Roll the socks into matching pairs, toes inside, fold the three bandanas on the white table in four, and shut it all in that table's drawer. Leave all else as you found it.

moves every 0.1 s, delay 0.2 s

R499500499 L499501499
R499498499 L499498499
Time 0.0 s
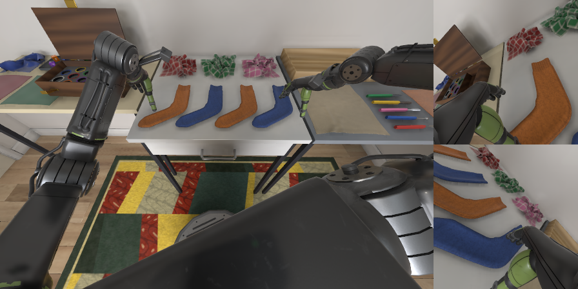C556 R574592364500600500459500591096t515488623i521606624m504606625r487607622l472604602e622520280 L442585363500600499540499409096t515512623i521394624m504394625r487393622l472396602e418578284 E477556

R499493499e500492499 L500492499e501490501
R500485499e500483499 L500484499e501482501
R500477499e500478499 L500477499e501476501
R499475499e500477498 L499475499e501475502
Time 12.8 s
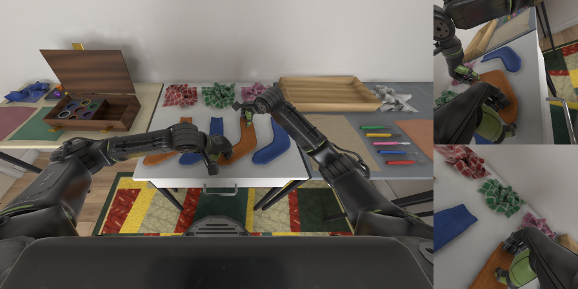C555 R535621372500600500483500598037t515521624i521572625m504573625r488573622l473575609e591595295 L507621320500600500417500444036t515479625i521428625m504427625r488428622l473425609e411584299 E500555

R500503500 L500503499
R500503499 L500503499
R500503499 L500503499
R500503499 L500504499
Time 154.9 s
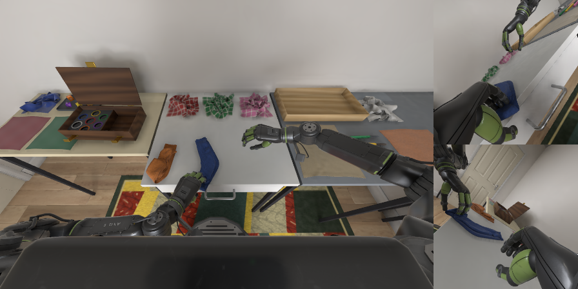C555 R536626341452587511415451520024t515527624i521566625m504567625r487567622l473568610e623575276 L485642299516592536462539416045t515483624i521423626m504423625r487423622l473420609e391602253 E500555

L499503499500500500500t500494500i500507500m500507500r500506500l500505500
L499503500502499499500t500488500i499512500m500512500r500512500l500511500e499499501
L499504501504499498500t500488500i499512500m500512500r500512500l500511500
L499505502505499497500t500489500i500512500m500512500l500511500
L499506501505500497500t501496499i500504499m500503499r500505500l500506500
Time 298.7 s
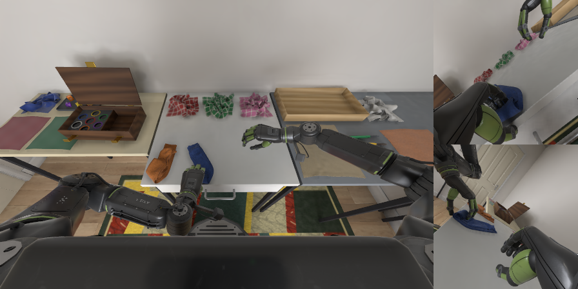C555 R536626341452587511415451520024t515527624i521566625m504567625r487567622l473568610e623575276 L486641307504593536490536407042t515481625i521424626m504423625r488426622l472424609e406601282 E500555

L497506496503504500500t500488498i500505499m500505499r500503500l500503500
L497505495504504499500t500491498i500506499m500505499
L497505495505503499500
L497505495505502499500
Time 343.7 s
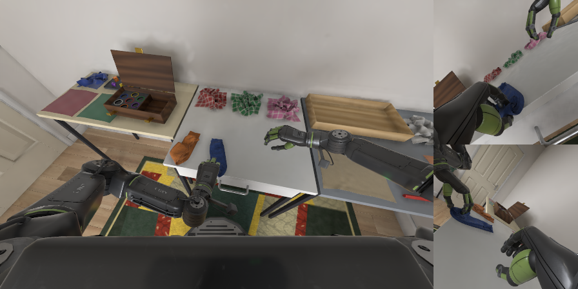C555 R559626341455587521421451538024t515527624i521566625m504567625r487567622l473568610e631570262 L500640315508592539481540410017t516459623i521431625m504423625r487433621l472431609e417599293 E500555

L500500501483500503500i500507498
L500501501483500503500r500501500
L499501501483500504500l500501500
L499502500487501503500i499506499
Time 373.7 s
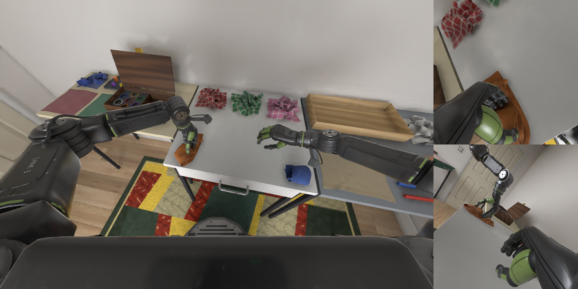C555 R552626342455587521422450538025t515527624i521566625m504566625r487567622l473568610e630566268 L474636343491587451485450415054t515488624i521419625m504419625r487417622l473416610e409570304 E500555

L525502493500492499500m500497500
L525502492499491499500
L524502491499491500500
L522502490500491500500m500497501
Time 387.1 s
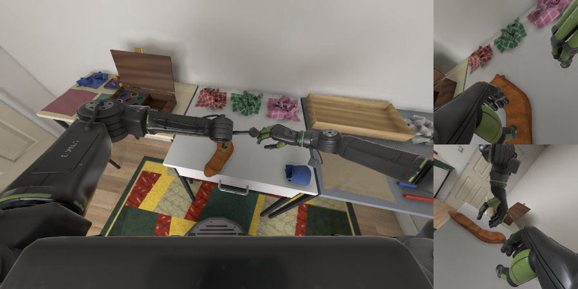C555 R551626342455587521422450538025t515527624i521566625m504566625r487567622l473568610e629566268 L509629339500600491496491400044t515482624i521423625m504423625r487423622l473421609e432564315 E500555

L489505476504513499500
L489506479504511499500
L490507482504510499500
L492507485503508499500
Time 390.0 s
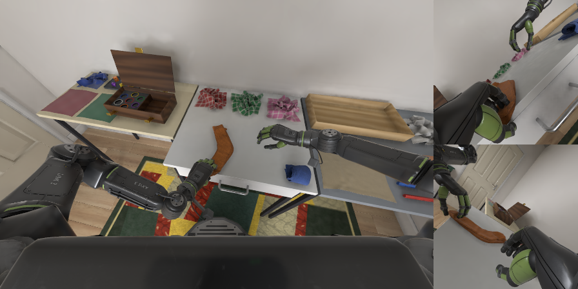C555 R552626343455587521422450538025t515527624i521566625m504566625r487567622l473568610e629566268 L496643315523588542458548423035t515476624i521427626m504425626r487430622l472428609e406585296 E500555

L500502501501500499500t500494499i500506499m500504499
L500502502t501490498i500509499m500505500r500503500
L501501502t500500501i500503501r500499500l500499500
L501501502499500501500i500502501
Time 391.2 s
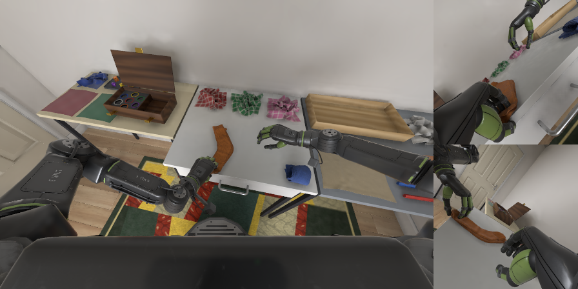C555 R552626343455587521422450538025t515527624i521566625m504566625r487567622l473568610e629566268 L497642317520591537456542421027t515475624i521432626m504432626r487431622l472430609e407582298 E500555

L500499500487500506500t500495499i500503499m500502499r500507500l500506500e505481513
L501498501485500508500t500497500i500503500m500504500r500503500l500502500
L501498501485500508500t500494499i500503499m500503499r500503500l500503500
L501499500485500508500t501490498i500506499m500504499
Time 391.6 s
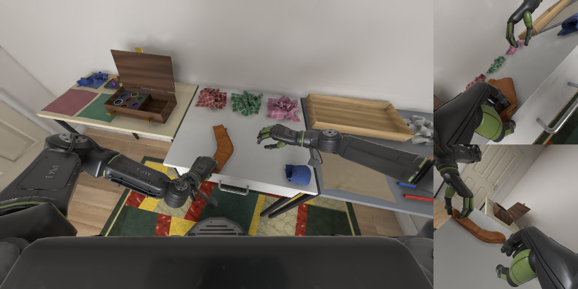C555 R552626343455587521422450538025t515527624i521566625m504566625r487567622l473568610e630566268 L497641317515595527454531417025t515472624i521433625m504432625r487436622l472434609e407579300 E500555

L500499500486500507500t500499500i500501500m500501500r500503500l500503500
L500500500488500506500t500496499i500503500m500502500
L500500501491500505500t499506502i500499501m500500501r500496500l501497500e509483509
L500501500495500503500
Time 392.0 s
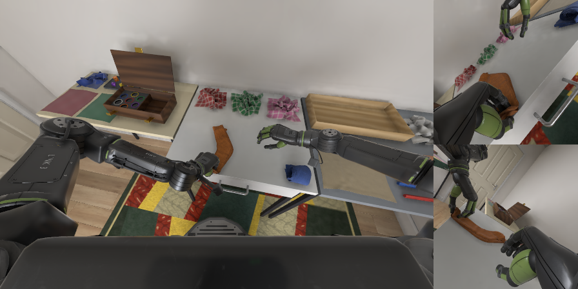C555 R552626343455587521422450538025t515527624i521566625m504566625r487567622l473568610e629566268 L497640317505600508452509413016t516466623i521436625m504435625r487439622l472436609e411570306 E500555

Li500498501
Lt500502500
hold
L499502499t500494499i500505500m500504500r500506500l500505500
Lt500495500m500505500
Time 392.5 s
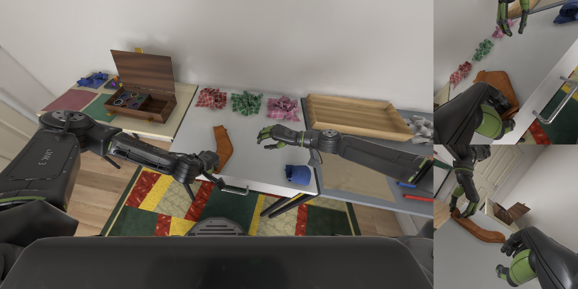C555 R552626343455587521422450538025t515527624i521566625m504566625r487567622l473568610e629566268 L498640318501600502452502412020t515471625i521436625m504436625r487434622l473433609e413566308 E500555

L500502500500501500500t500495500i500506500r500506499l500505500
L500502501t500497500i500506500m500505500r500507499l500505500
L500501501t500496500i500506500m500504500l500505500
L501501501t500496500i500506499m500504500r500505500l500505500
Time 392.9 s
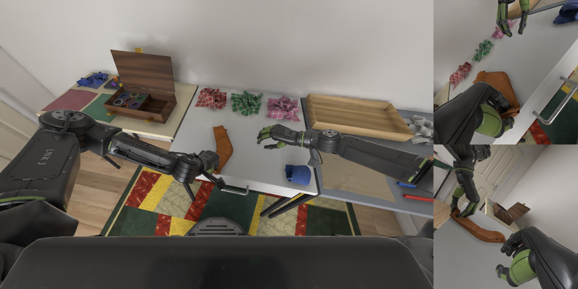C555 R552626343455587521422450538025t515527624i521566625m504566625r487567622l473568610e629566268 L498640318501600502451502413010t515466624i521441626m504440625r487441622l473438609e413566308 E500555

L501502502t500496500i500507499m500505500r500505500l500505500
L501502502499500501500t500495500i500506499r500505500l500505500
L501501501497500502500t500494500m500504501r500505500l500505500
L501501502494500503500t500498499i500505498m500505500r500505500l500505500
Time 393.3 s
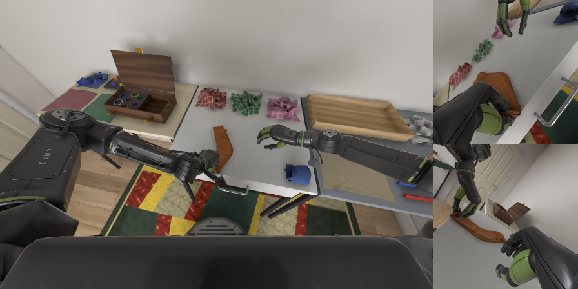C555 R551626343455587521422450538025t515527624i521566625m504566625r487567622l473568610e629566268 L498640319501600501451502413002t515464625i521448626m504446625r487448621l472445609e413566308 E500555

L501501502492500504500t500498499i500505499m500505500l500504500
L500501501494500503500t500493498i500502499m500501499
Lt501486497i499504499m501501499
Lt502479494i499507497m501502498
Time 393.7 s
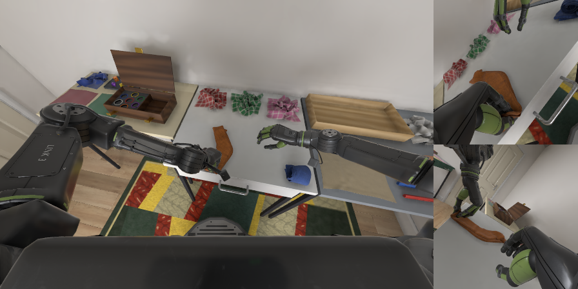C555 R552626343455587521422450538025t515527624i521566625m504566625r487567622l473568610e629566268 L499639320496600493452492413001t515466626i521450625m504450626r487453622l472450609e416563310 E500555

L499501499500500500500t502476492i499510496m501504498
Li499511496
hold
hold
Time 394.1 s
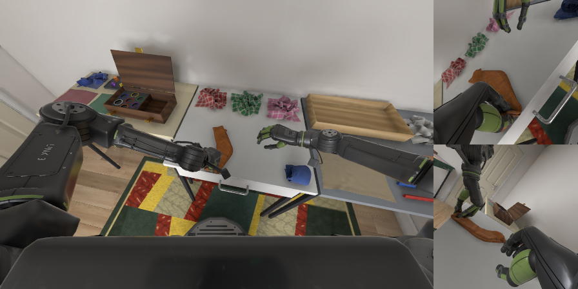C555 R552626343455587521422450538025t515527624i521566625m504566625r487567622l473568610e630566268 L499639320496600491452490413000t515463626i522448626m504449625r487453621l472451609e416562310 E500555

L500501500495500503500m500506497
L501499501489500507500t502477491
L501498502486500508500e517480509
L501497502486500508500
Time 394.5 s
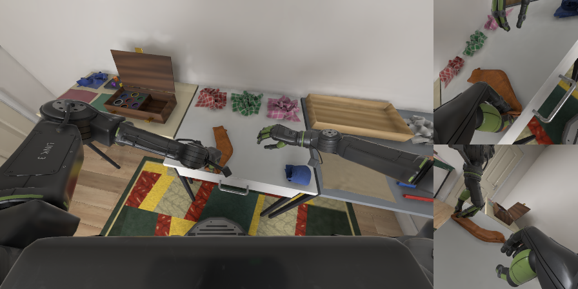C555 R552626343455587521422450538025t515527624i521566625m504566625r487567622l473568610e630566268 L499639320492599486452484414000t515463626i522449626m504449625r487453621l472451609e417561311 E500555

L501495502486500508500m500505498
L502494503486500507500
L502495505486500508500
L503496506486500508500i498512495
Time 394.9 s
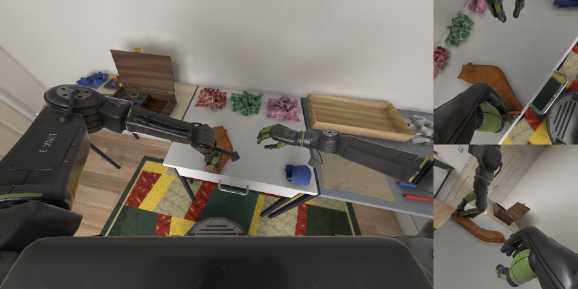C555 R551626342455587521422450538025t515527624i521566625m504566625r487567622l473568610e629566268 L499637320481592466455461419000t515463626i522448626m504449625r487453621l472451609e424555314 E500555

L504496507487500507500
L504498507488500507500
L505498509489500506500
L505499510490500506500
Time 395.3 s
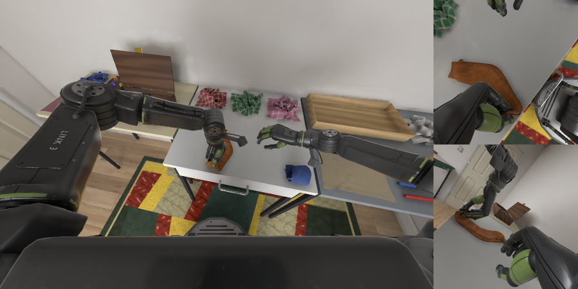C555 R551626342455587521422450538025t515527624i521566625m504566625r487567622l473568610e629566268 L500635322471580448461441430000t515462625i521448626m504450625r487453621l472451609e432554316 E500555

L505501510492500505500
L505502509494500503500
L504502508496500502500
L503502506497500501500
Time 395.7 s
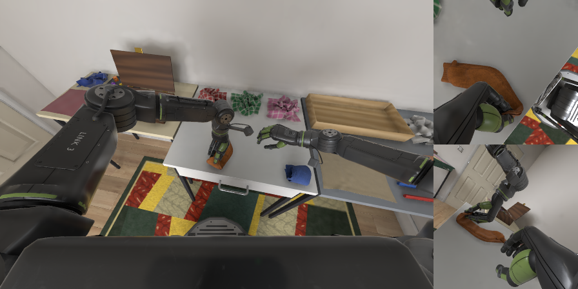C555 R551626342455587521422450538025t515527624i521566625m504566625r487567622l473568610e629566268 L502634326465570437466428439000t515462625i521448626m504450625r487453621l472451609e441557317 E500555

L502503504499500501500
L501503504
L501502502
hold
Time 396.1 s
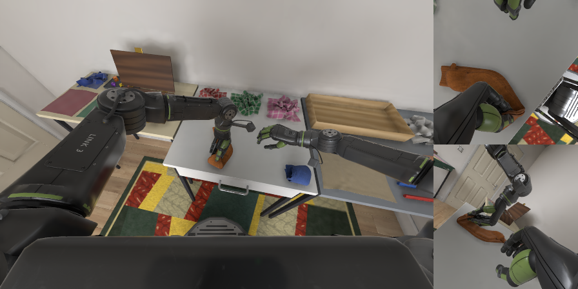C555 R551626342455587521422450538025t515527624i521566625m504566625r487567622l473568610e629566268 L504635329464567435468425442000t515462625i521448626m504450625r487453621l472451609e446559317 E500555

hold
hold
L498500499505499497500t502480493i499510496m501503498r500498500l500498500
L498499499511499494500t501494497i500498500m500494500r500489501l499493501e482488501
L498498499514500492500t500509499i500487500m500484500r499480501l499481501
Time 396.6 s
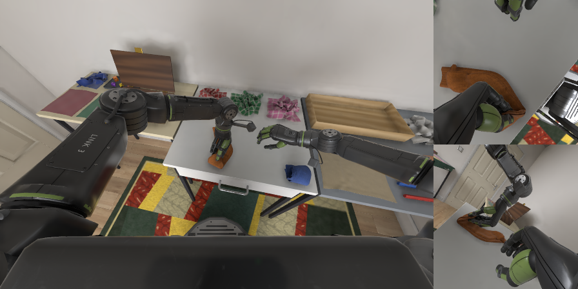C555 R551626342455587521422450538025t515527624i521566625m504566625r487567622l473568610e629566268 L504635330464567435468426441000t515462625i521448626m504450625r487453621l472451609e447559317 E500555

L499499499514500492500t500515499i500484500r499480500l501483500
L500500500514500492500t500518500i500483500m500487500r501487500l501485499
L500500500514500492500t500510500i500491499m500493500r501493499l501493499
L500500500514500491500t500503500i500497499l500495499
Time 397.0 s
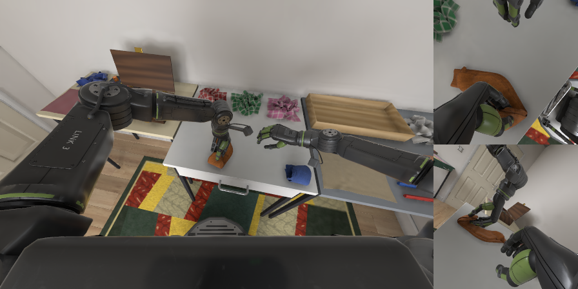C555 R551626342455587521422450538025t515527624i521566625m504566625r487567622l473568610e629566268 L504634330472581448461441429015t515468624i521438626m504437625r486436622l471436610e439554317 E500555

L500501500515500491500i500501499e486492498
L499502500515500492500
L499501499515500492500l500499500
L499502499515500491500
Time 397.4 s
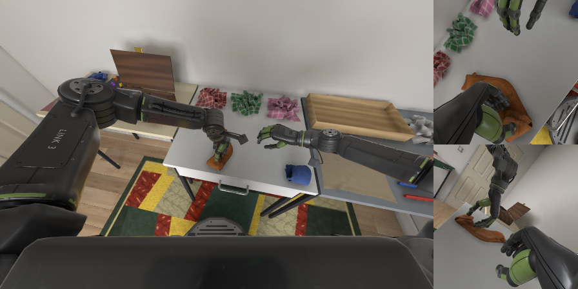C555 R551625342455587521422450538025t515527624i521566625m504566625r487567622l473568610e629566267 L505634332482593468455463419032t515477624i521429625m504430625r487429621l472428609e431551316 E500555

L499503499515500491500
L499503499515500492500
L499503498515500492500
L498503498514500492500
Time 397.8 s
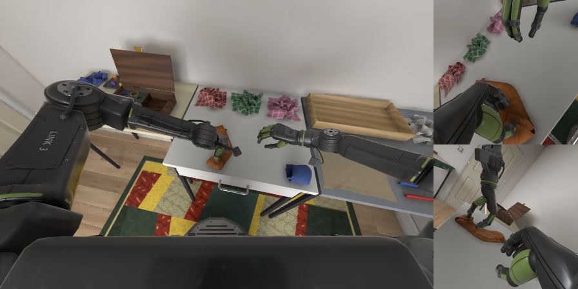C555 R551625342455587521422450538025t515527624i521566625m504566625r487567622l473568610e630566268 L506635333495599489452488413032t515477624i521430625m504430625r487429621l472427609e425554314 E500555

L498502499513500493500
L499502499512500493500
L499502498511500494500
L498502498509500495500e494510494
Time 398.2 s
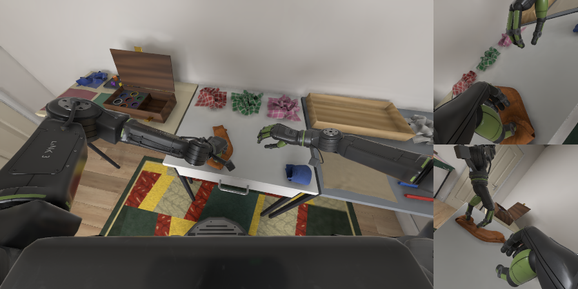C555 R551625342455587521422450538025t515527624i521566625m504566625r487567622l473568610e630566268 L506635333506599510452512413032t515477624i521430625m504430625r487429621l472427609e419562312 E500555

L499501499507500497500
L499501500504500498500
hold
hold
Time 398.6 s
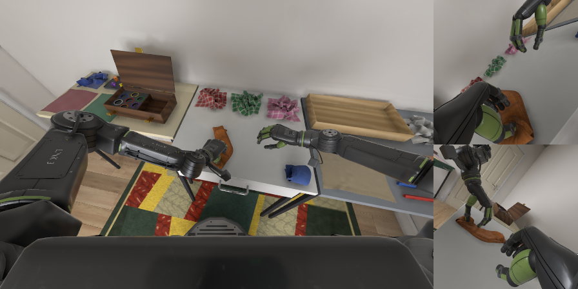C555 R551626343455587521422450538025t515527624i521566625m504566625r487567622l473568610e629566268 L506636333513596523454527416032t515477624i521430625m504430625r487429621l472427609e417569309 E500555

hold
L499499498t500495500i500504500m500505500r500504500l500505500
L498496497501500499500
L497496496i500504500m500505500r500504500l500505500
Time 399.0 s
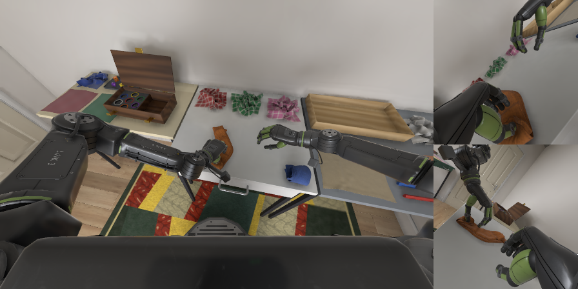C555 R551626342455587521422450538025t515527624i521566625m504566625r487567622l473568610e629566268 L506637333514596524454528416032t515477624i521430625m504430625r487429621l472427609e416569309 E500555

L496497495t500496500i500504500m500505500r500504500l500505500
L495498495500500501500t500496500i500504500r500504500
L495499494499500501500t500496500i500504500r500504500l500503500
L495500493497500502500t500496499i500502499r500507500l500505500
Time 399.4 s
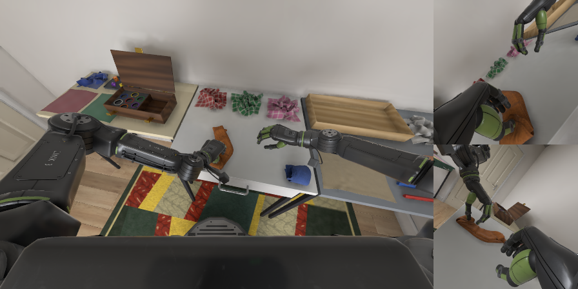C555 R551626342455587521422450538025t515527624i521566625m504566625r487567622l473568610e629566268 L505635332514596525454529416020t515471624i521435625m504437625r487435621l472434609e415569308 E500555

L494501492496500502500t500501500i500499500r500503500l500502500
L494502493496500502500t500495499i500502500m500502500r500505500l500505500
L494502493496500502500t501491497i500505499m500503498r500498500l501498500
L495502493495500503500t501487496i500507498m500504498
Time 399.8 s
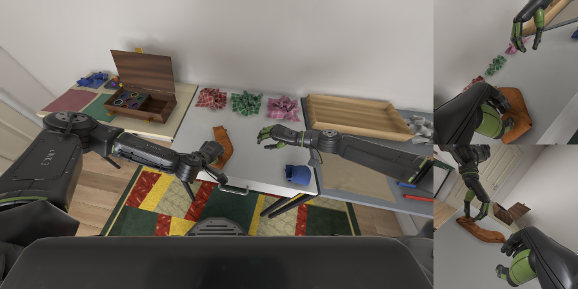C555 R552626342455587521422450538025t515527624i521566625m504566625r487567622l473568610e629566268 L503635329512597521453524415015t515468624i521437625m504438625r487440621l472438609e414568308 E500555

L496502494495500503500t500504501i500499500m500499500
L498501496496500502500t499508503l500499500
Li500496502e502492503
L500500499500500500500
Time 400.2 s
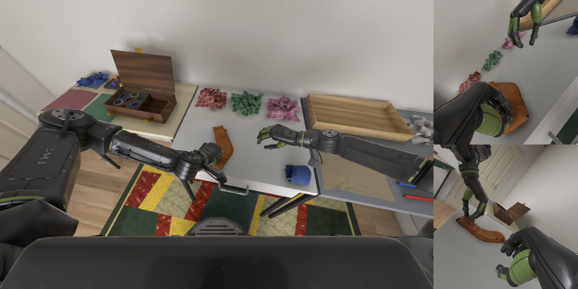C555 R552626342455587521422450538025t515527624i521566625m504566625r487567622l473568610e629566268 L501635326508599514453516413006t516462622i521441624m504441624r487439621l473436609e413566308 E500555

hold
L499502499t500506500i500495500m500494500r500494500l500494500
L499504500495500503500t500510500i500491500m500490500r500490500l500490500
L498506500491500506500
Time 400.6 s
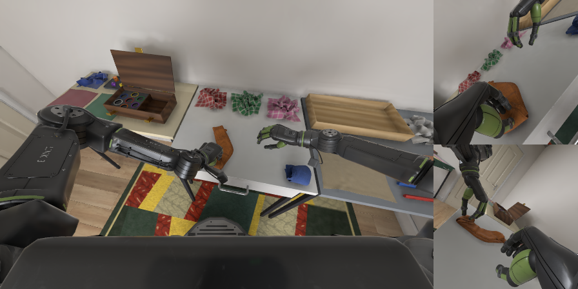C555 R552626342455587521422450538025t515527624i521566625m504566625r487567622l473568610e629566268 L501635326508599513453515413014t515468625i521439626m504439625r487438621l473436609e414564309 E500555

L499505499489501506500t500505500
L499506498488500506500
L499505498491500505500
L499504497495500503500
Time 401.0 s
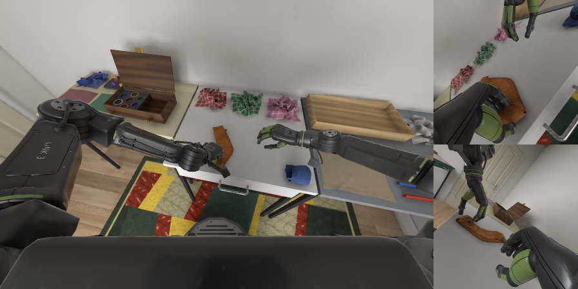C555 R552626342455587521422450538025t515527624i521566625m504566625r487567622l473568610e629566268 L501637325500600500451500413032t515477625i521430626m504429625r487429621l473427609e416561311 E500555

L498504497
L497504496500500500500
L497504497501500499500
hold
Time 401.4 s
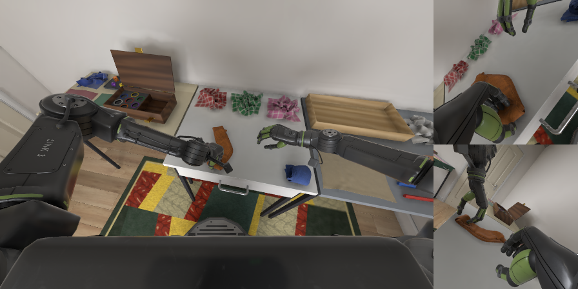C555 R551626342455587521422450538025t515527624i521566625m504566625r487567622l473568610e629566268 L500638325496600494452493413033t515477625i521429626m504429625r487429621l473427609e419559312 E500555

Lm501500501
hold
L498503497
L495505493504500499500
L492506488508500496500e490510494
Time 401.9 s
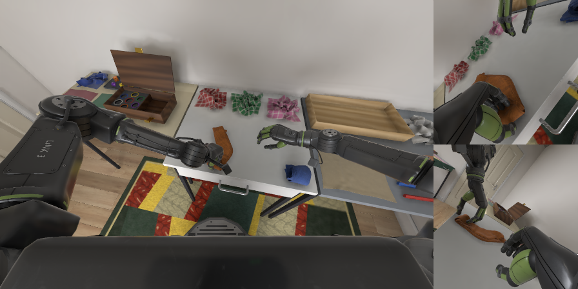C555 R551626343455587521422450538025t515527624i521566625m504566625r487567622l473568610e629566268 L500638324497600495452494413033t515477625i521429626m504429625r487429621l473427609e418559312 E500555

L489507484511500494500i500499499
L488508481513499493500m499500500
L488509480515499492500
L489509481515500491500i500501500
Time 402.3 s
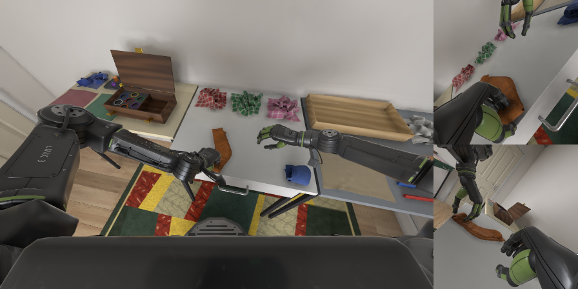C555 R551626342455587521422450538025t515527624i521566625m504566625r487567622l473568610e629566268 L498639321503600508452509413033t515477625i521429625m505429626r487428621l473427609e414564309 E500555

L491509484515500491500
L492509486514500491500m500502500
L495508490514500492500i500502500
L497508495512500493500m500503500e491523480
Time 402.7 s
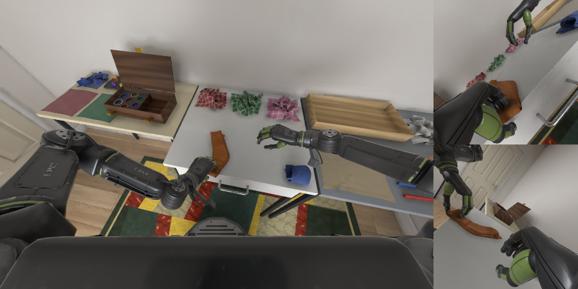C555 R552626343455587521422450538025t515527624i521566625m504566625r487567622l473568610e629566268 L495641315516594531455535418035t515477625i521428625m504427626r487428621l473427609e407576301 E500555

L498506497507500496500m500504500e492515485
L498505498503500498500i500503501e496506494
hold
Li500503500m501504499
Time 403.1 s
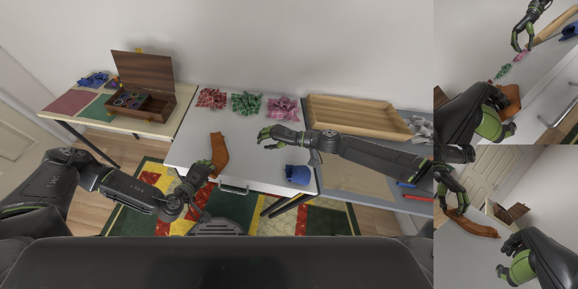C555 R552626343455587521422450538025t515527624i521566625m504566625r487567622l473568610e630566268 L494642314523587544458550424034t515477625i521428625m504427626r487428621l473427609e403585294 E500555

Lt500494500i500508499m501508499r500505500l500505500
L498504499501500499500m500507499
L498504498503500497500m500501500r500505500l500505500
L498505497503500497500t500495500i500500499r500505500l500505500
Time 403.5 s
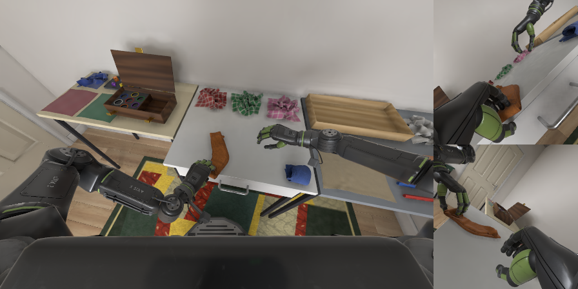C555 R552626343455587521422450538025t515527624i521566625m504566625r487567622l473568610e629566268 L494642314524586545459551425029t515475625i521431626m504430626r487431621l472429609e403585293 E500555

L498504498503500498500t500496500i500499500r500505500l500505500
L498503499503500499500t500496500r500505500l500505500
L499502500502500499500t500495500r500505500l500505500
L500500501499500500500t500495500r500505500l500505500
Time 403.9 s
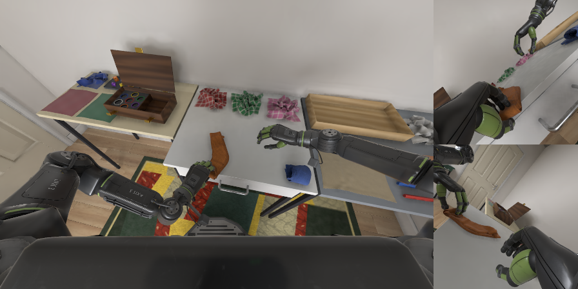C555 R552626343455587521422450538025t515527624i521566625m504566625r487567622l473568610e630566268 L494642314527582550460557428024t515469625i521431625m504429626r487437622l472435609e403587292 E500555

L500499501496500502500t500495500r500505500l500505500
L500499501493500504500t500495500r500506500l500505500
L500499501490500506500t500495500r500506500l500505500
L500498501487500507500t500495500r501507499l500505500
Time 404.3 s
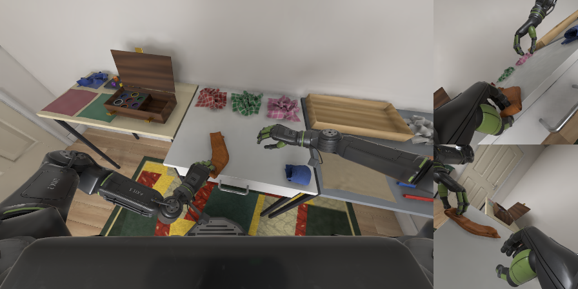C555 R552626343455587521422450538025t515527624i521566625m504566625r487567622l473568610e630566268 L494641315526584547459554426018t515463625i521432626m504430626r487442622l472441609e403587292 E500555

L500498500486500507500t500495500r501507499l500505500e505480515
L501499501486500508500t500494500r500507499l501505500
L501499501485500508500r500506500l501504500
L500499501485500508500i500502499m500501499r500499500l500500501
